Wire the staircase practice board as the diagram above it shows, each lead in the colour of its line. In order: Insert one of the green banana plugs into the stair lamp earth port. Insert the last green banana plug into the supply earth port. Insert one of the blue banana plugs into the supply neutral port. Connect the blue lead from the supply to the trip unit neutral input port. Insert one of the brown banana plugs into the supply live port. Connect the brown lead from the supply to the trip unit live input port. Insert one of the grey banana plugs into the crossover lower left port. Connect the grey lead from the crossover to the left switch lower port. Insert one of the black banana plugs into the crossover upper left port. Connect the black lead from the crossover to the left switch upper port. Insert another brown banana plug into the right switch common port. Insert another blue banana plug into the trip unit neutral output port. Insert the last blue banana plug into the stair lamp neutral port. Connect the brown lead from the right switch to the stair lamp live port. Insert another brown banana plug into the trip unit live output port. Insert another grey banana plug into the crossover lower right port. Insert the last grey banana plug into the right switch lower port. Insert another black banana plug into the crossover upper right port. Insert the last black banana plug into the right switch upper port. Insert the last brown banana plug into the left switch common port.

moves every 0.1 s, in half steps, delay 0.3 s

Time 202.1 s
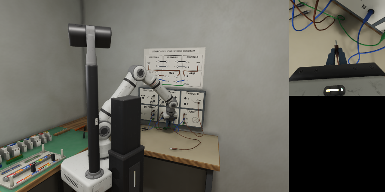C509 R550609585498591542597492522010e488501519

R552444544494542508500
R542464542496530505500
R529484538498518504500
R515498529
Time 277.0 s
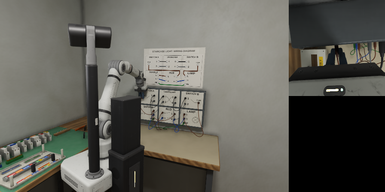C509 R495564639513593535593500464015e455495532

hold
hold
R497492497500500500540
R494484489500500500540
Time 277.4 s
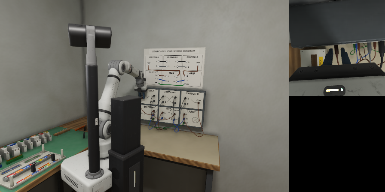C509 R495564639514593535593500464023e455494532

R488472468500500500540
R479464446497500501540
R468462421495500502534
R460464400495500502500
R454468386492500503500
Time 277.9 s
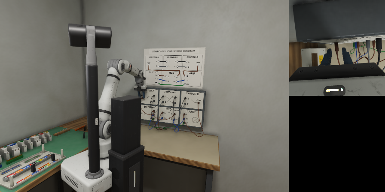C509 R494560635514593535593500464035e454493528

R451472378492500503500
R451474378492500503500
R453474379491500505500
R456476389491500505500
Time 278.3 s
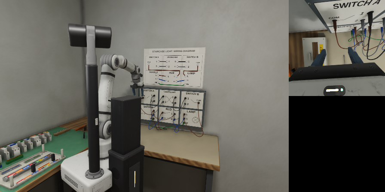C509 R486553615512594532593500464069e446486509

R461482407492502503500
R473486435
R485490462496500500500
R492496483
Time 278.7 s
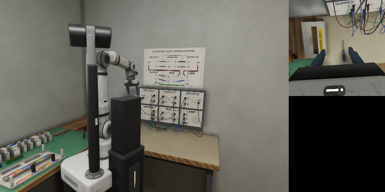C509 R476547589510596527593500464069e438483486

R497500497
hold
hold
hold
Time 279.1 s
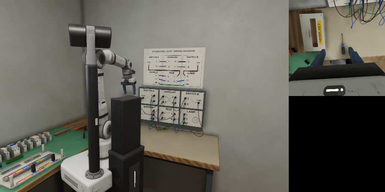C509 R472545579510596524593500463069e434484477

hold
hold
hold
hold
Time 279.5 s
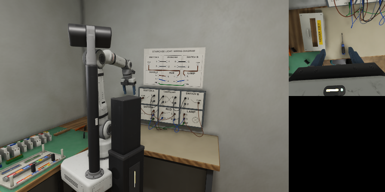C509 R472545579510597524593500463069e434484477

hold
hold
hold
hold
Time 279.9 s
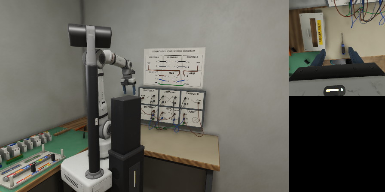C509 R472545579510597524593500463069e434484477

done
